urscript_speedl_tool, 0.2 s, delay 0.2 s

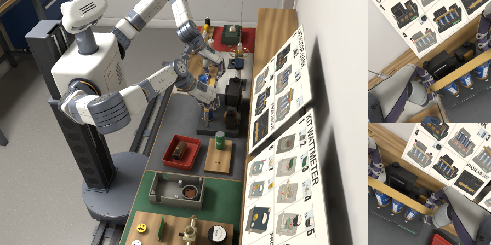R 37 849 964, 4 99 16, 98 -1 -19, 15, tips 15 29 124, 24 59 125, 6 59 125, -10 43 56, -22 42 51. L 72 848 1150, 0 100 -5, -98 1 19, 16, tips 16 -29 124, 24 -60 126, 6 -60 125, -10 -43 56, -22 -42 51. Base. Camera 986, -5 69 72, 100 7 0

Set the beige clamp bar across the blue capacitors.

speedl(in_tool([-0.002, 0.000, 0.016, 0.00, 0.00, 0.00]), a=5) # right
rq_move(254) # right
set_thumb([0.000, 0.000, 0.000]) # right
set_index([0.000, 0.000, 0.000]) # right
set_middle([0.000, 0.000, 0.000]) # right
set_ring([0.000, 0.000, 0.000]) # right
set_little([0.000, 0.000, 0.000]) # right
speedl(in_tool([-0.001, -0.002, 0.012, 0.00, 0.00, 0.00]), a=5) # left
rq_move(253) # left
set_thumb([0.000, 0.000, 0.000]) # left
set_index([0.000, 0.000, 0.000]) # left
set_middle([0.000, 0.000, 0.000]) # left
set_ring([0.000, 0.000, 0.000]) # left
set_little([0.000, 0.000, 0.000]) # left
set_base([0.000, 0.000, 0.00])
